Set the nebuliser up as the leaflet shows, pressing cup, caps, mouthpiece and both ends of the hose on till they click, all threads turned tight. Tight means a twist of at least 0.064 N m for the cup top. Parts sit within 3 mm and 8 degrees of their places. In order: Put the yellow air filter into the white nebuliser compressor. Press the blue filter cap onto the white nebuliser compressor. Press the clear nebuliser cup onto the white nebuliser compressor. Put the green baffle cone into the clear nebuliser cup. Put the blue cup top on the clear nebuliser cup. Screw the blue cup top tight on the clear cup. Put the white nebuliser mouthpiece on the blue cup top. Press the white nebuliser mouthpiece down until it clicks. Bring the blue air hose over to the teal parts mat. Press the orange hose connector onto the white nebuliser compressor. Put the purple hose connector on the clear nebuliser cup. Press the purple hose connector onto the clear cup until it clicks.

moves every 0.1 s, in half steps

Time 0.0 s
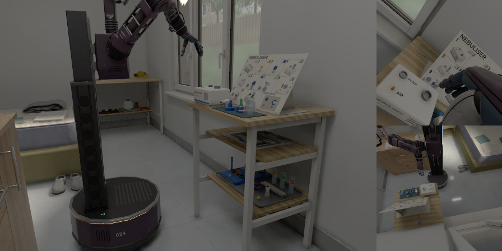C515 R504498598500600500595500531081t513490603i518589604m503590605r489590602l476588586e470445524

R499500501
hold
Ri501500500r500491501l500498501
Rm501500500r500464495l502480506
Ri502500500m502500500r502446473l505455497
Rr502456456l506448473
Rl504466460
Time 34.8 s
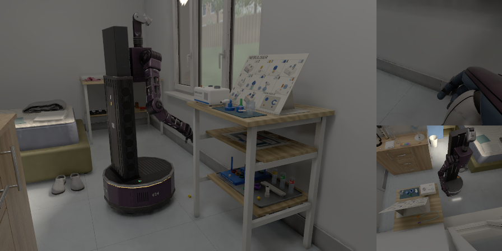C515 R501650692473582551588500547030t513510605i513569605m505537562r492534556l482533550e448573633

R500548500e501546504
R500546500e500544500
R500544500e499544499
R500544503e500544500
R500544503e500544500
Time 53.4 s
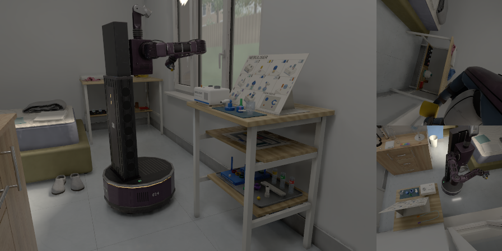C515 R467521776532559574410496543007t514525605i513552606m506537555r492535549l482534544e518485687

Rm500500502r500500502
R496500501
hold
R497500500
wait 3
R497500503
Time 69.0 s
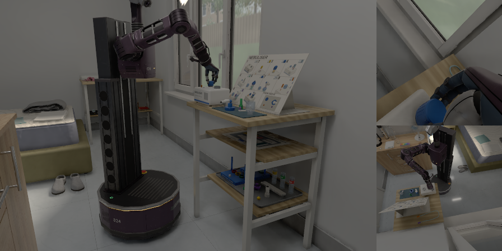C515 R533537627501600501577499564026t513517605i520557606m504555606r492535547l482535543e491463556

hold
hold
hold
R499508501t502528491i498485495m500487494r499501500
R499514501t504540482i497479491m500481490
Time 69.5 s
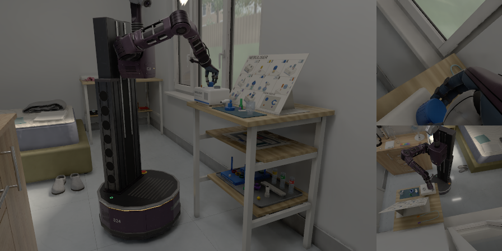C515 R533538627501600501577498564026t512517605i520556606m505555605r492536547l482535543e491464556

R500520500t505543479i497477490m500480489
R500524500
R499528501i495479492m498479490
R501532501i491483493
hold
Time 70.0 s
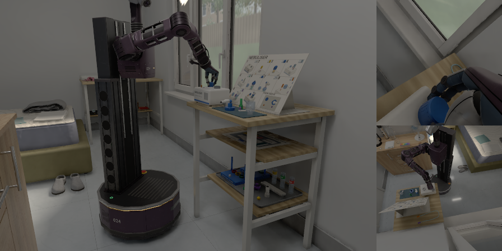C515 R533540627502600502577498564024t509518604i525553605m507556605r491536547l482535543e492466556

hold
hold
hold
R500514500t508536485i495484494m497481492
R500504500t507532488i495486495m497484493
R500498500t507528491i496488496m498485494
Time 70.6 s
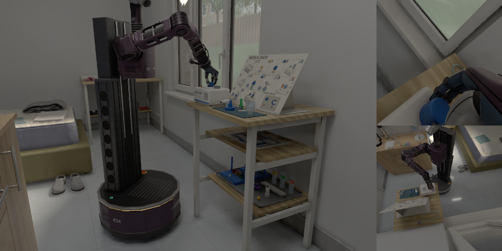C515 R532539627501600501577498564025t507518604i521555605m504556605r491536547l482535543e492466556

R503494500t508526493i497489497m500487495
Rt507524494i497489497
Rt506523494m501488496
R501496499500502500500t505522494i497490497m501489496
Rt504521494
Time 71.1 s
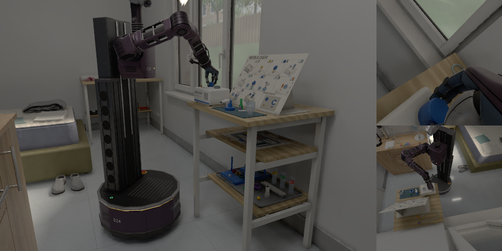C515 R532539627500600501577499564026t509517604i521555606m505556606r491536547l482535543e491465556

Rt503521495m500490496
R501498501t501511498i498495498m500495498
R501500501t499500500i500499500m500499500
R500502500t500498500i500502500m500502500
R500500500t500497500i500504500m500505500
R500486500t501492500i500512500m500511500r500500501l500500501
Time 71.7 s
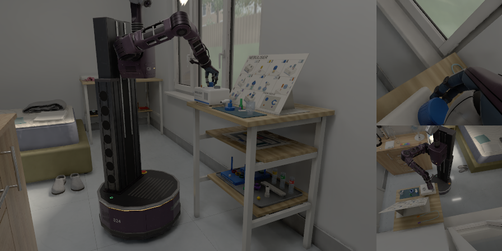C515 R533539627501600501577499563031t509514604i522558606m505558606r491536547l482535543e491466556

R500462500t502483499i499523499m500520499r500499504l500499503
R503450483t503488500i499517500m500516500r500499503
R513456455500504500500t502494500r500499505l501498504
R525478421500506500500i499500500r500499504l500500502
R535498395499508501500t501501500i499499500r500499504l500500501
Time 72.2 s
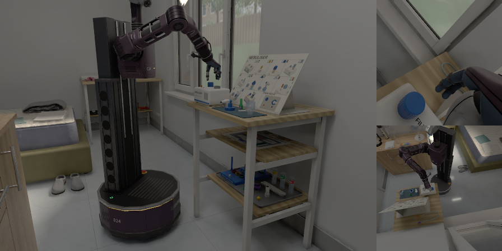C515 R535531621501600501578499562063t512501604i521578605m505577606r491534552l482533547e487461549

R540510379499508501500l500500501
R542514375500510500500e468524431
R540514377500510500500
R540514377497510500500l501500501
R540514377497508500500
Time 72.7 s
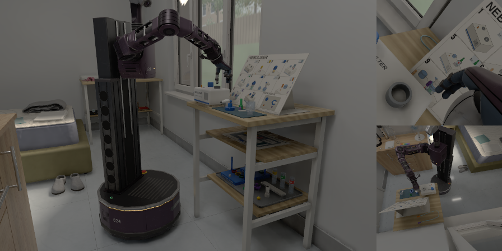C515 R546534587500600501584499555062t513502604i520577605m505577606r491534555l482533549e479468532

R539514378499508499500
R539514378500510500500l500500501
R541514378499510501500e489542477
R541514378497510500500
R540512379499508499500
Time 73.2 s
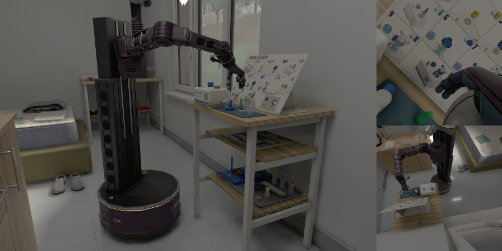C515 R557537556499600501588500548062t513502604i520577605m505577606r491534555l482533550e475480524

R539512378499508499500
R540512379497508500500
R537512396497508500500
R528508422499506499500
R515504452499504499500
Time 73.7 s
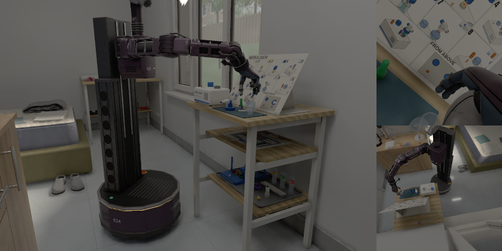C515 R566541528499600501591500542062t513502604i520577605m505577606r491534555l482533550e482491529

R506500480
hold
hold
hold
hold
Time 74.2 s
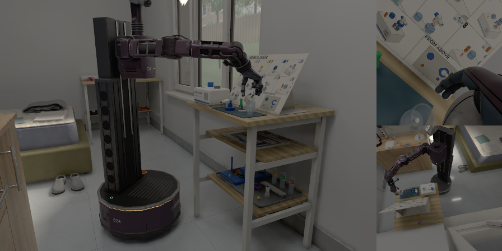C515 R567541525500600500591500542062t513502604i520577605m505577606r491534555l482533550e484493532

hold
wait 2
R500518503t500505500i500496500m500495500
R500538503
R503548503t500505500i500496500
R501544501497500500500t500505500i500496500m500495500
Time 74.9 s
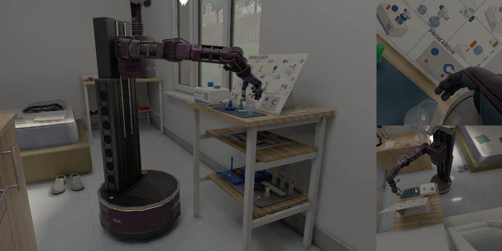C515 R567547525500600500591500541054t513506604i520573605m505572606r491534555l482533550e485496534

R500528503t500505500i500495500m501495500
Rm501495500
Rt500504500i500495500m500495500
Rt500504500i500495500m500494500
Rt500504500i500495500m500494500
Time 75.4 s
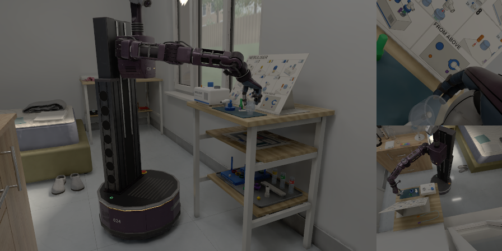C515 R568551525500600499591501542040t513512604i520566605m505565606r491534555l482533550e486498535

Rt500504500i500495500m500494500
Rt500499500i500495500m500500499
Rt500504500i500498500m500497499
Rt500513498i499496499m500494498r500500499l501500499
Rt501522496i499493498m500490497r500500497l501500498
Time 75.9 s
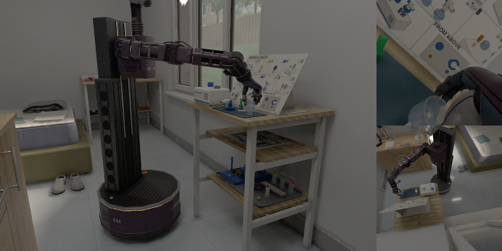C515 R568551525500600499591501542037t513513605i520563606m505562605r491534555l482533550e486498535

Rt502523495i499490498m499489497
R498488504i499489498m499488497l500500498
R498468504r500500498l500500498
R494454520500498500500r500500498e482462473
R483454546500494500500t501522495r500500498l500500498
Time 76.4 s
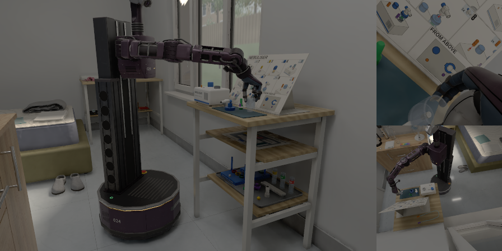C515 R568546526500600499591500542035t513514605i520562605m505561606r492533552l482533546e484495533

R472458576500488500500
R463458598501484499500m500489496r500500498l500501498
R462458611501482499500
R460460615500480500500e481450488
R461460616500480500500r500501498l500501498
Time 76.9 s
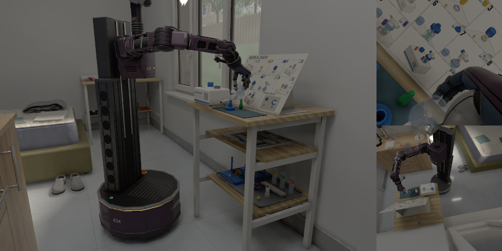C515 R559536549501600499585500553035t513514605i520562605m505561605r492533549l482534544e476483524

R459458616501480501500
R460458615501480501500
R460458615501480501500
R462460614500482500500e511456526
R460460615500482500500r500501500
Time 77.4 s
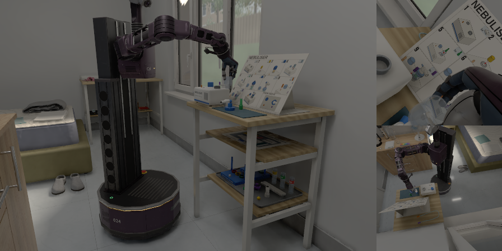C515 R549526578500600499575500567035t513514605i520562605m505561605r492534547l481535543e477472527

R460460612500482500500
R460462609501482501500
R468480591501484501500
R479508559500490500500t500522495r500501499
R489522529e510500513
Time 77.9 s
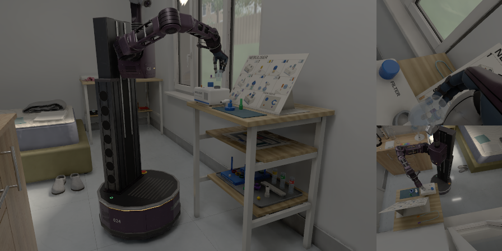C515 R541520601500600499565501576035t513514605i520562605m505561605r492535547l481535542e481465536

Re506502506
hold
hold
hold
R500500503500498500500
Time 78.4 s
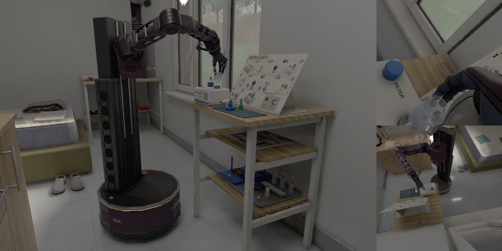C515 R540522602500600499565500576035t512514605i520562605m505561605r492536547l481535542e481465536

R499504501
R496512501500496500500
R494518500500496500500
R496520501
R497520503e503502503
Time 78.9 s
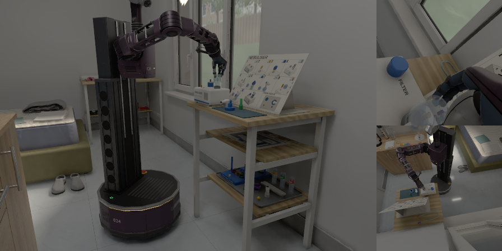C515 R540526602500600500563500578035t512514605i520562605m505561605r492536547l481535542e482468535

R498520504
R498514504
hold
R499502501
hold
Rt502522495
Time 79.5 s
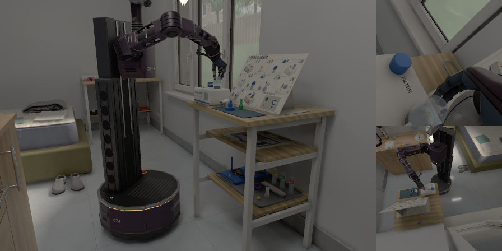C515 R539529602500600500563500578035t512514605i520562605m505561605r492536547l481535542e482468536

Rt503527492i499487497m500486495
R500506503t505539484i498481494m500480492r500500501l500500501
R500512503t505543481i498478493m500478490
R500518503t505543481i498477493m499477490
R497522503r500500499
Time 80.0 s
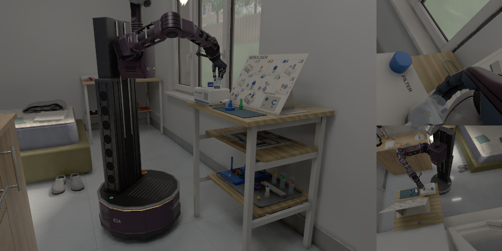C515 R540530602501600500563500578034t512515604i521561605m506561605r492536548l481535543e483469536

R497528503
R500532503
R500532503
hold
hold
hold
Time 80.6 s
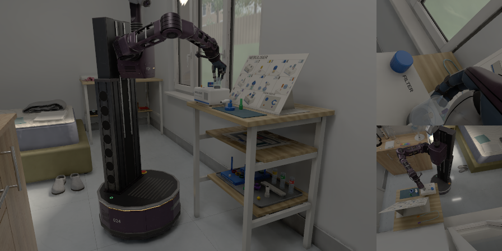C515 R539531602502600500563499578033t510514604i521559605m505560604r492536547l481535543e483470536

R500516500t506539486i497483495m500482494l501500499
R499504501t505534489i497486496m500484495
R500498503t505531491i497487497m500486496
R500494503t504528492i497489497m499487496
Rt504526494m499488497
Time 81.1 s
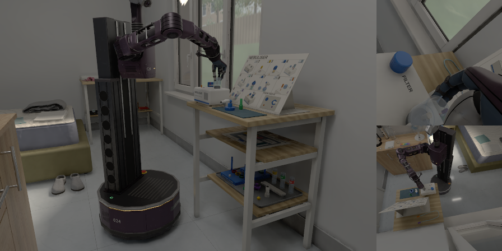C515 R540530602500600500563500578034t511513604i520560605m505560605r492536546l482535542e483470536

Rt503525494i498489497
Rt502524495i499490498m500489497
R499496501t502524495
Rt502523495i499491498m500490497
R497498503t501512498i499495499m500495498
R497502503t500499500i499500500m500499500
Rt500497500i500502500m500502500
R499500501t500496500i500504500m500504500
R499488501t501492499i500510500m500510500r500500501l500499501
R500466503i500511500m500512500r500499503l500499502
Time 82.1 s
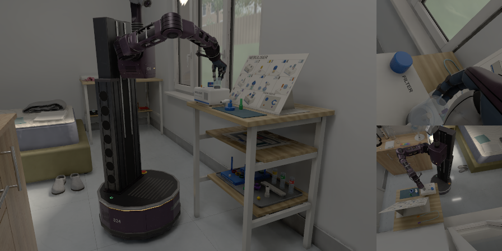C515 R540529602500600500563500578045t511508605i520565605m505565605r492536547l482535542e483469536

R502450496t501496500i500508500m500508500r500498506l500498505e492476500
R509446483t501500500i500503500r500499504l500499504e487478495
R522466460500504500500
R537502435500506500500r500500502l500500501
R546534415500506500500t500501500l500500501
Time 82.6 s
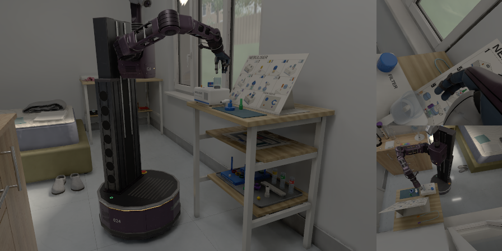C515 R543520596500600500564500577056t512505604i520573605m505573605r492534552l482533547e480468533

R551550408500506500500l500500501
R552554407500506500500r500500503l501500503
R552554409500508500500e503552492
R548552411499508499500l500500501
R548550414499506499500
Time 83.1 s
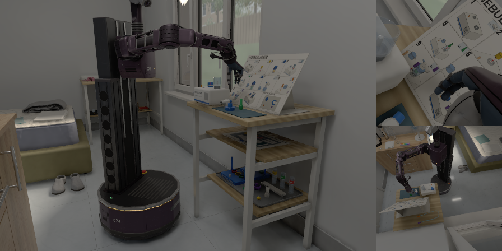C515 R557534571500600501569500573055t512505604i520573605m505573605r492534556l482533550e481482529

R542544425499506499500
R531534443
R518518467
R507506487
R501500501500502500500
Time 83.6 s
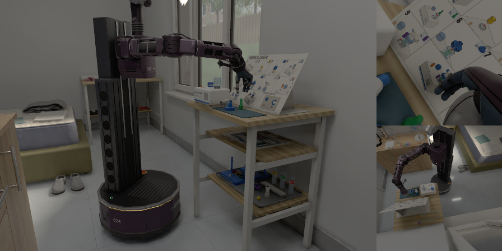C515 R564542558500600500570500571055t512505604i520573605m505573605r492534556l482533550e484491532

hold
hold
R499520501t500506500i500496500m500495500
R497540500497500500500
R497552500t500506500i500496500m500495500
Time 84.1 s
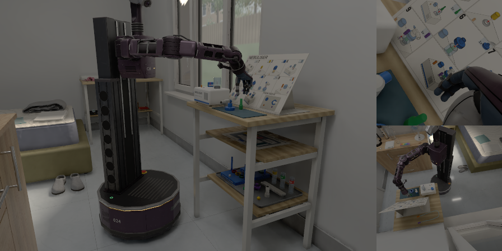C515 R564546558500600500571500570048t512509604i520570606m505570605r492534556l482533550e484493533

R499546501t500505500i500495500m500495500
R497528503t500504500i500495500m500495500
Rt500504500i500495500m500495500
Rt500504500i500495500m500495500
Rt500504500i500494500m500495500
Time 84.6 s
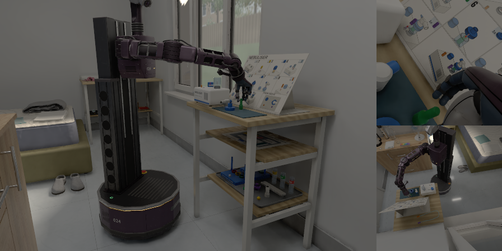C515 R564552558500600500571500570035t513515604i520563606m505562605r492534556l482533550e484497533

Ri500494500m500495500
Rt500504500i500494500m500495500
Ri500494500m500495500
Rt500504500i500494500m500495500
Rt500504500i500494500m500495500
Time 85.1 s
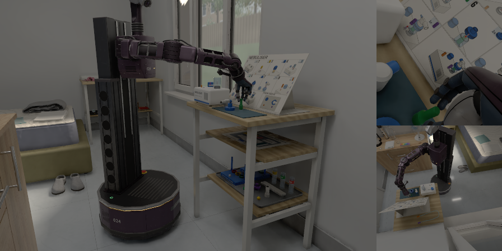C515 R564552558500600500571500570022t513520604i520554606m505555605r492534556l482533550e484497533

Rt500504500i500494500m500495500
Rt500504500i500494500m500495500
Rt500504500i500494500m500495500
Rt500504500i499493500m500495500
Rt500504500m500495500
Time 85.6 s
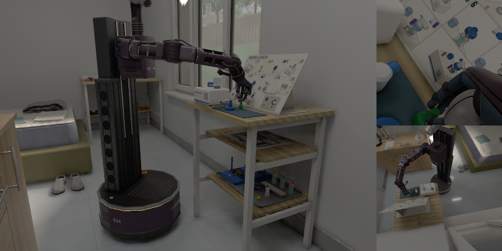C515 R564552558500600500571500570008t513526604i520546606m505547605r492534556l482533550e484497533

Rm500495500
Rt500504499i499497499m500499499l501500500
Rt501509497i499495498m500497497r500500498l501500499
Rt501513495i499494497m499496496l501500498
Rt501512496r500500497
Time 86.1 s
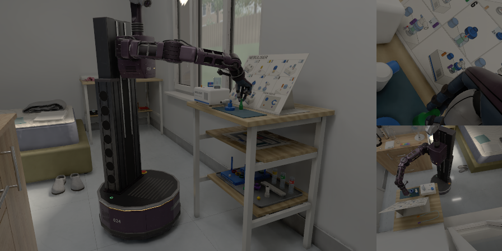C515 R564552558500600500571500570004t513527604i520543606m505546605r492534554l482533549e484497533

R500488503t501512497i498493498m499494498l500500498e500486500
R498468504i498494498r500500498l500500498
R491446517r500500498
R478434540500502500500
R464426564500504500500t502512496i499497499m500494497r499500498l500500498
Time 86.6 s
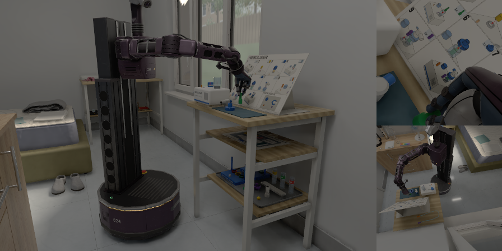C515 R562543561500600500571500570003t512527605i520540605m504545605r492534551l482533546e483490531

R455420581500506500500
R451414588t503513496r500500498e482414495
R449414592500504500500e487414507
R449414592500506500500t502512496r500501498l500501499e488414517
R449416592501506501500
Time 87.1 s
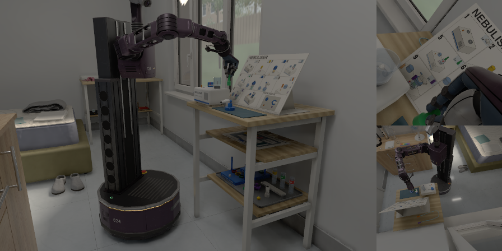C515 R552525580501600499574500567003t512528604i520541605m505545605r492534549l482533544e478469530

R449418592501506501500
R449430595
R458464578500504500500
R475510549
R488532522e505496511
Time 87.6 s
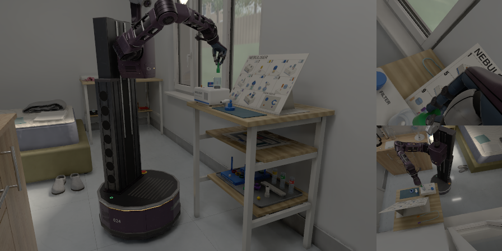C515 R539510601501600499577500564003t512528604i520541605m505545605r492535548l482534544e477455538

R497522506501500501500
hold
hold
hold
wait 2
R500502503
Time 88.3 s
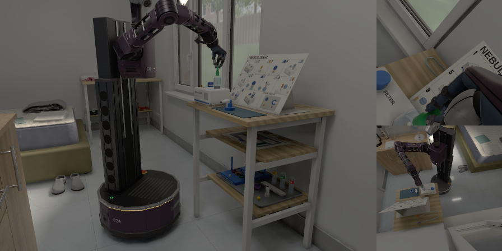C515 R539513602500600500577500564003t512528604i520541605m505545605r492535548l482534544e478455538

hold
hold
hold
R499510501503500497500
R497520503506500497500
R497524503506500497500
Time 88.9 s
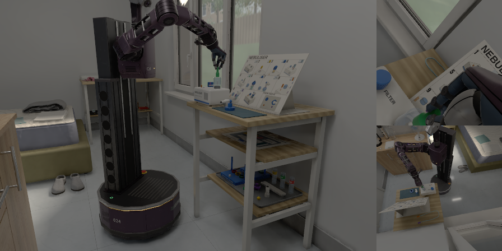C515 R539516602501600502577498564003t512528604i520541605m505545605r492535548l482534544e478457537

R497524503
R498522504
R500518503
R500516503
R499516501
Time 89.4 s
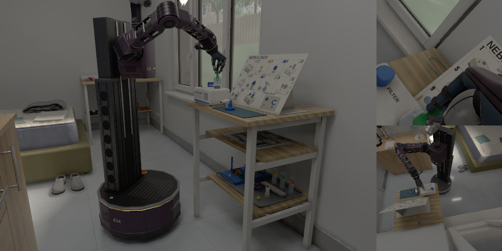C515 R539520602502600503577497564003t512528604i520541605m505545605r492535548l482534544e479459537

R499516501
R500514503
R498516504e504500504
R498514504e503500503
R499508501e501500501
